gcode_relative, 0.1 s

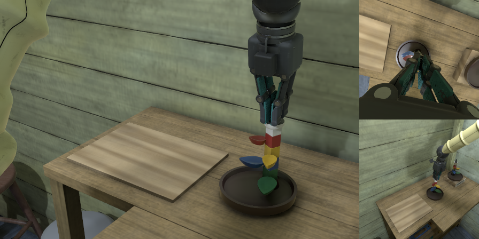R 756 -267 981, 13 -1 -99, -7 -100 0, 8. Camera 13 -518 1331, 77 47 -43, 52 -86 -2

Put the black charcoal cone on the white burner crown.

G91 G1 X0.0 Y0.0 Z0.0 A0.0 B0.0 C0.0 S48.0
